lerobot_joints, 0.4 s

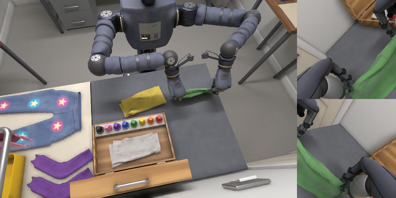R joints 100 11 -87 100 64 -82 75, 513 87 95, 0 0 -100, 96 28 0, 0, tips 15 37 126, 23 52 126, 6 52 127, -10 43 56, -22 42 51. L joints 100 72 -88 121 75 -70 40, 503 281 95, 0 0 -100, -98 19 0, 0, tips 15 -38 125, 26 -49 125, 9 -51 127, -10 -43 56, -22 -42 51. Torso joints 517. Base. Camera 855 -103 863, -41 5 -91, 14 99 -1
{"right_j1.pos": 99.5, "right_j2.pos": 10.6, "right_j3.pos": -87.5, "right_j4.pos": 99.6, "right_j5.pos": 64.1, "right_j6.pos": -82.3, "right_j7.pos": 75.1, "right_grip.pos": 0, "right_thumb_x.pos": 14.8, "right_thumb_y.pos": 37.1, "right_thumb_z.pos": 125.6, "right_index_x.pos": 22.9, "right_index_y.pos": 51.8, "right_index_z.pos": 126.0, "right_middle_x.pos": 6.4, "right_middle_y.pos": 51.6, "right_middle_z.pos": 127.1, "right_ring_x.pos": -10.0, "right_ring_y.pos": 43.0, "right_ring_z.pos": 55.9, "right_little_x.pos": -21.8, "right_little_y.pos": 41.9, "right_little_z.pos": 51.0, "left_j1.pos": 100.1, "left_j2.pos": 72.4, "left_j3.pos": -87.5, "left_j4.pos": 120.6, "left_j5.pos": 75.5, "left_j6.pos": -69.5, "left_j7.pos": 40.3, "left_grip.pos": 0, "left_thumb_x.pos": 15.4, "left_thumb_y.pos": -38.2, "left_thumb_z.pos": 125.2, "left_index_x.pos": 26.0, "left_index_y.pos": -49.1, "left_index_z.pos": 125.2, "left_middle_x.pos": 8.8, "left_middle_y.pos": -50.5, "left_middle_z.pos": 126.7, "left_ring_x.pos": -10.0, "left_ring_y.pos": -42.7, "left_ring_z.pos": 55.9, "left_little_x.pos": -21.7, "left_little_y.pos": -41.7, "left_little_z.pos": 51.3, "t1.pos": 517.0, "forward.pos": 0.0, "left.pos": 0.0, "turn_left.pos": 0.0}

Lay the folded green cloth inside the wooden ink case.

{"right_j1.pos": 103.7, "right_j2.pos": 12.3, "right_j3.pos": -82.9, "right_j4.pos": 98.9, "right_j5.pos": 69.1, "right_j6.pos": -85.6, "right_j7.pos": 71.1, "right_grip.pos": 0, "right_thumb_x.pos": 18.0, "right_thumb_y.pos": 65.8, "right_thumb_z.pos": 113.7, "right_index_x.pos": 20.3, "right_index_y.pos": 39.4, "right_index_z.pos": 120.9, "right_middle_x.pos": 5.2, "right_middle_y.pos": 36.2, "right_middle_z.pos": 118.2, "right_ring_x.pos": -10.4, "right_ring_y.pos": 42.6, "right_ring_z.pos": 55.8, "right_little_x.pos": -21.1, "right_little_y.pos": 41.1, "right_little_z.pos": 51.7, "left_j1.pos": 107.2, "left_j2.pos": 68.8, "left_j3.pos": -86.1, "left_j4.pos": 118.2, "left_j5.pos": 81.3, "left_j6.pos": -75.2, "left_j7.pos": 39.9, "left_grip.pos": 0, "left_thumb_x.pos": 17.7, "left_thumb_y.pos": -64.5, "left_thumb_z.pos": 114.2, "left_index_x.pos": 21.2, "left_index_y.pos": -39.3, "left_index_z.pos": 121.0, "left_middle_x.pos": 4.3, "left_middle_y.pos": -36.5, "left_middle_z.pos": 118.6, "left_ring_x.pos": -10.2, "left_ring_y.pos": -43.0, "left_ring_z.pos": 55.8, "left_little_x.pos": -21.0, "left_little_y.pos": -41.3, "left_little_z.pos": 51.5, "t1.pos": 517.2, "forward.pos": 0.0, "left.pos": 0.0, "turn_left.pos": 0.0}
